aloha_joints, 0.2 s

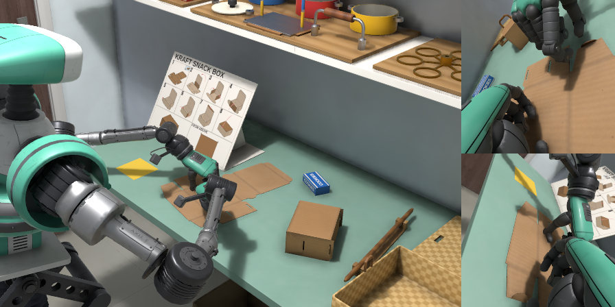R joints 50 53 -57 109 83 -47 -38, 477 -82 20, 16 15 -98, 25 95 19, 24, tips 16 19 109, 17 72 108, 6 44 75, -10 40 67, -22 39 60. L joints 48 30 -48 94 58 -56 -23, 550 28 -1, 16 -6 -99, -46 88 -13, 20, tips 17 -23 105, 17 -71 107, 6 -43 74, -10 -40 66, -21 -39 60. Torso joints 219. Base. Camera -254 -1245 984, 50 72 -49, 82 -57 0
[0.832, 0.530, -0.845, 1.645, 1.008, -0.976, -0.399, 0.20, 0.017, -0.023, 0.105, 0.017, -0.071, 0.107, 0.006, -0.043, 0.074, -0.010, -0.040, 0.066, -0.021, -0.039, 0.060, 0.878, 0.928, -0.991, 1.910, 1.447, -0.816, -0.657, 0.25, 0.016, 0.019, 0.109, 0.017, 0.072, 0.108, 0.006, 0.044, 0.075, -0.010, 0.040, 0.067, -0.022, 0.039, 0.060, 0.219, 0.000, 0.000, 0.000]

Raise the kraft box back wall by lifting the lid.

[0.807, 0.528, -0.852, 1.627, 1.007, -0.940, -0.417, 0.25, 0.021, -0.018, 0.110, 0.017, -0.071, 0.107, 0.006, -0.043, 0.074, -0.010, -0.040, 0.066, -0.021, -0.039, 0.060, 0.933, 0.895, -1.009, 1.888, 1.307, -0.816, -0.427, 0.39, 0.015, 0.011, 0.111, 0.014, 0.082, 0.112, 0.006, 0.044, 0.075, -0.010, 0.040, 0.067, -0.021, 0.039, 0.060, 0.219, 0.000, 0.000, 0.000]
